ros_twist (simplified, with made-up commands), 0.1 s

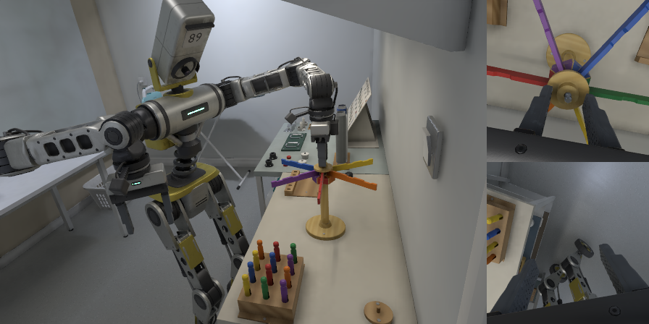R 360 -385 270, 1 -1 -100, -58 -82 0, 74. L 517 98 245, 1 0 -100, -37 93 -1, 38. Base. Camera 910 -649 628, -63 66 -40, 76 64 -13

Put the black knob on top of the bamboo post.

right_twist: {linear: {x: 0.000, y: 0.000, z: 0.000}, angular: {x: 0.00, y: 0.00, z: 0.00}}
right_gripper: {position: 0.074}
left_twist: {linear: {x: -0.008, y: 0.063, z: 0.104}, angular: {x: -0.01, y: -0.02, z: 0.09}}
left_gripper: {position: 0.041}
cmd_vel: {linear: {x: 0.000, y: 0.000}, angular: {z: 0.00}}
